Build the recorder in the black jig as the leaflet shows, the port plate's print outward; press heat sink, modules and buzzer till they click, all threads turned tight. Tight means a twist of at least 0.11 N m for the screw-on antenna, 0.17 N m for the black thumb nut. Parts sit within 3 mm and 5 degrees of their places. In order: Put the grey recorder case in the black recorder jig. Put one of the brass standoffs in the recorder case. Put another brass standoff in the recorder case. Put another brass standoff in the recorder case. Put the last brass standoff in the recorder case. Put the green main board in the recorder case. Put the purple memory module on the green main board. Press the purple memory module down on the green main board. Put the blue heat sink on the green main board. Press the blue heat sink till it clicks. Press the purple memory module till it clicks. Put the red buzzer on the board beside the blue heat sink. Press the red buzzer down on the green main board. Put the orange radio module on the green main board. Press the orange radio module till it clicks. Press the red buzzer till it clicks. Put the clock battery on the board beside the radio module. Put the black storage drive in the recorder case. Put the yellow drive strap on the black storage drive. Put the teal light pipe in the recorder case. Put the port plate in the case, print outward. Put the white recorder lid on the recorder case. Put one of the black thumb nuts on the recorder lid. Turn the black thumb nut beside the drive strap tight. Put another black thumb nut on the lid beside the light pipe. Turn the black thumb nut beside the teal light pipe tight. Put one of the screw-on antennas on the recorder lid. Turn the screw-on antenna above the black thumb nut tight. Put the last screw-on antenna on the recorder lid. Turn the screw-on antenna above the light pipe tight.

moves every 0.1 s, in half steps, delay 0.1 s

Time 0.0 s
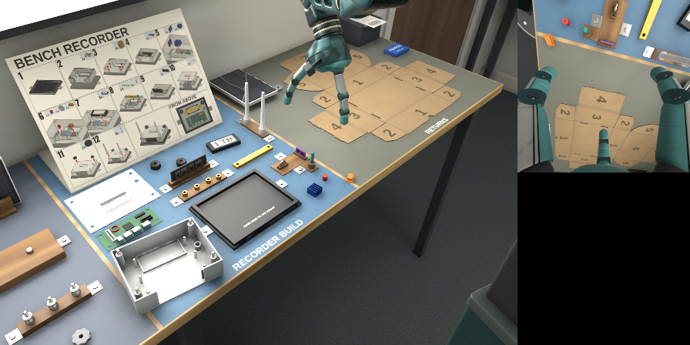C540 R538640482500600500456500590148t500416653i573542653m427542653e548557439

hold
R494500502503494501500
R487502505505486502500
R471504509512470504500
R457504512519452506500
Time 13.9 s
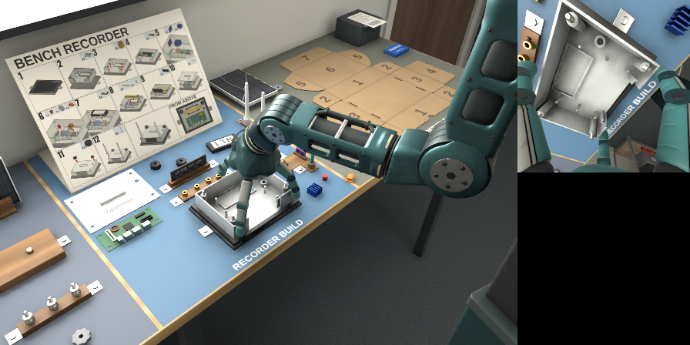C540 R498658418500600501567501426148t500396642i574543651m425543652e568594372

R500472500
R502480499
R502488499
hold
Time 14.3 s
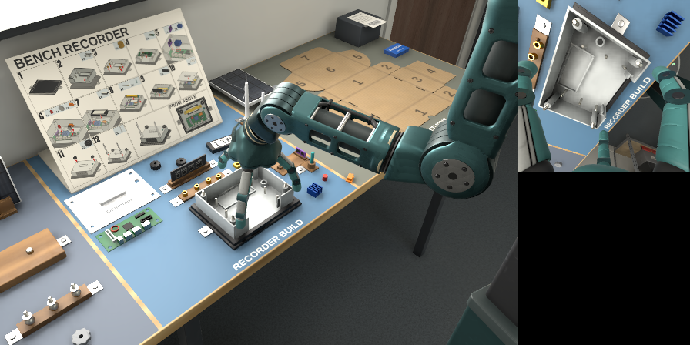C540 R498653418500600501567501426148t500396642i574543651m425543652e568594372

hold
hold
Rt500511507i493496502m506496501
Rt500514508i480488506m514492504
Rt500520510i480488506m514492504
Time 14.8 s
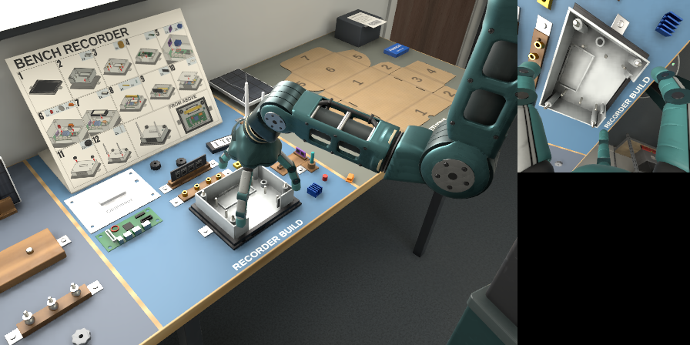C540 R498653418500600501567501426148t500402646i571541653m429541652e568594372

Rt500529511i480488503m513492502
Rt500529510i480488502m510494501
Rt500530506i480488500m508495500
Rt500531502i480488498m507496499
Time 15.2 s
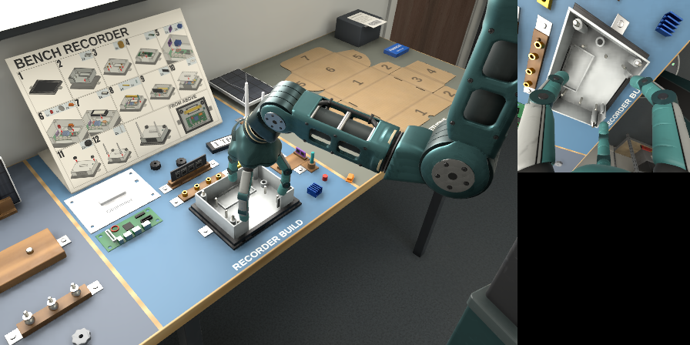C540 R498653418500600501567501426102t500436659i544525658m445532655e568594372

Rt500529500i480489497m506496499
Rt500523497i482489495m506497498
Rt500517495i487492496m506497498
Rt500512494
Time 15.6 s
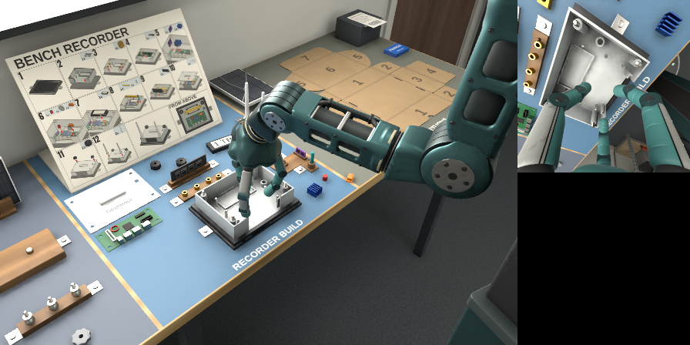C540 R498653418500600501567501426054t500471658i520512654m453527654e568594372

Rt500509495
R498500501
R493498509
R484494519500504500500
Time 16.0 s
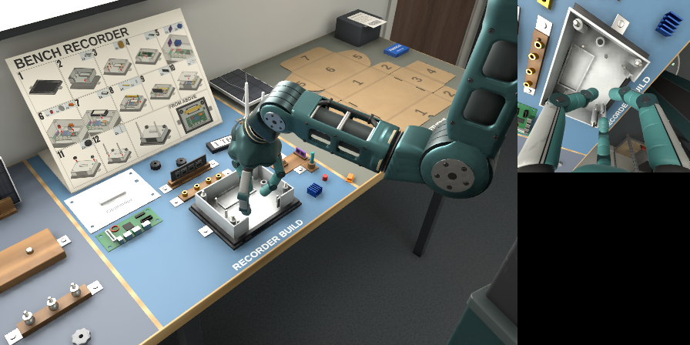C540 R498653418500600501567501426041t500482653i516509652m456525653e568594372

R466490536500508500500
R453488552500512500500
R438490568500514500500
R432494576500514500500
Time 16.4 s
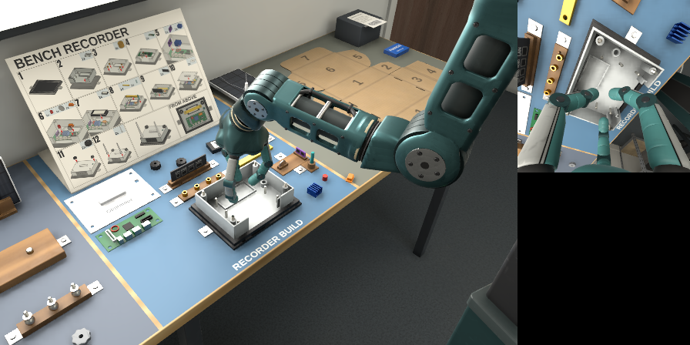C540 R491651426500600501563501422041t500482652i516509652m456525653e560594377

R435504573500514500500
R446516561500512500500
R462528542500510500500
R476534526
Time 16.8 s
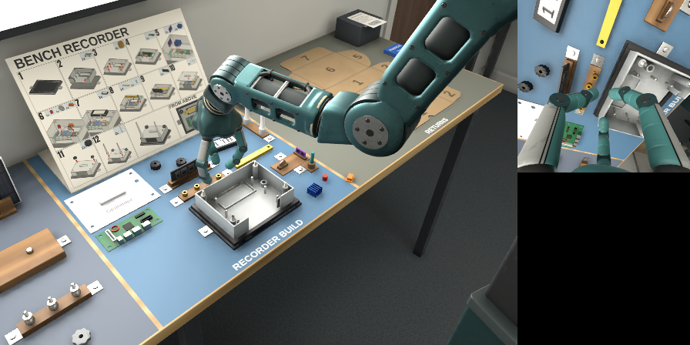C540 R479653440501600500555500417041t500482652i516509652m456525653e544589388

R490534512
R498524505
R502514499
hold
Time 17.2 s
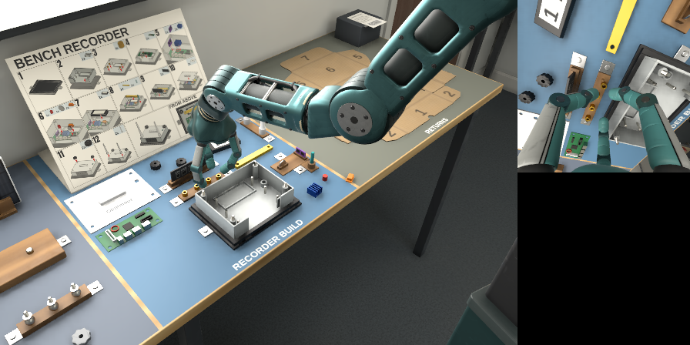C540 R476659442500600500554500416041t500482652i516509652m456525653e539586391

hold
hold
R500502500
R500506500500502500500
R501512502
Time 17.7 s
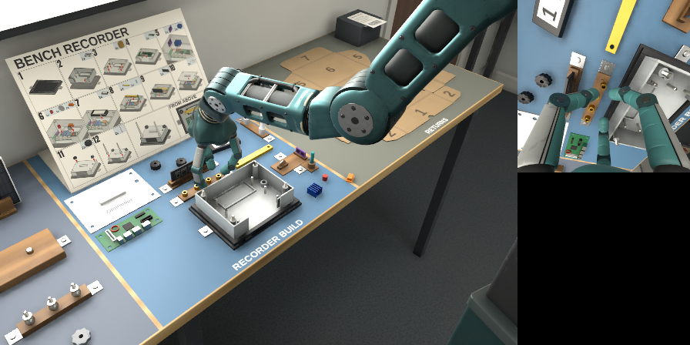C540 R477659442500600500554500416041t500482652i516509652m456525653e539587391

R501516502
R503518501
R500518500501500502500
R500514500
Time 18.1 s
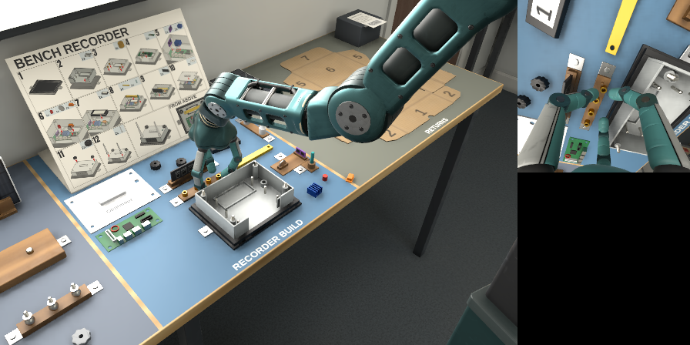C540 R477662442500600500553500415041t500482652i516509652m456525653e539586392

R500508500
R500504500
hold
hold
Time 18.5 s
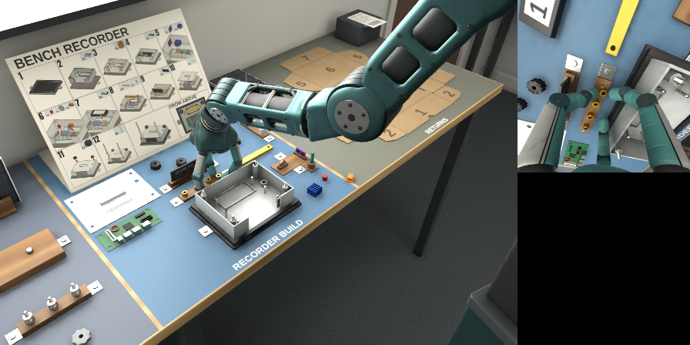C540 R477665442500600500553501415041t500482652i516509652m456525653e538586392

hold
Rt500502500i498499500
hold
Rt500502500
Rt500502500i498499500
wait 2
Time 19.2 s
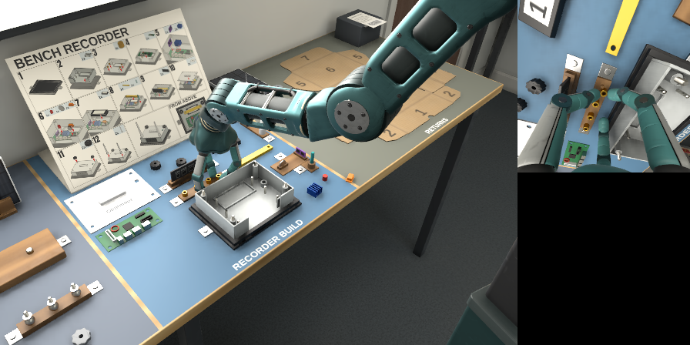C540 R477665442500600500553501415038t500485652i514508652m456525653e538586392

Rt500502500i498499500
hold
Rt500503500
Ri498499500
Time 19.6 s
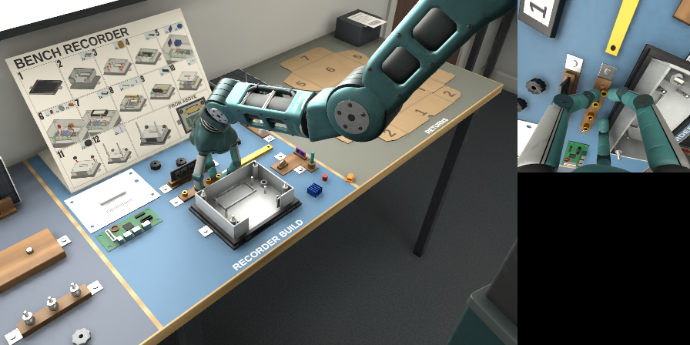C540 R477665442500600500553501415037t500486653i513508653m456525653e538586392

Rt500502499
Ri497498499
hold
R500498500
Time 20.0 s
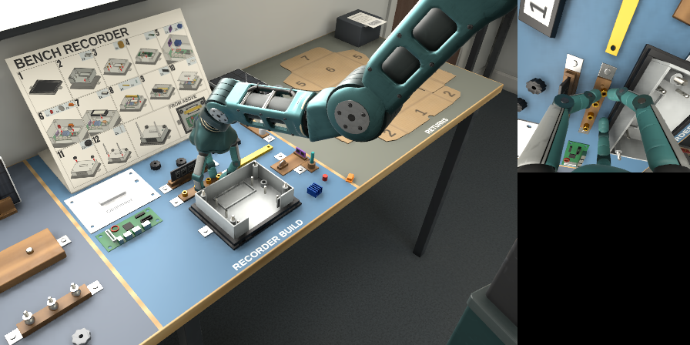C540 R477665442500600500553501415036t500486653i513508653m456525653e538586392

R500494500
R500492500
R500490500
R502490499
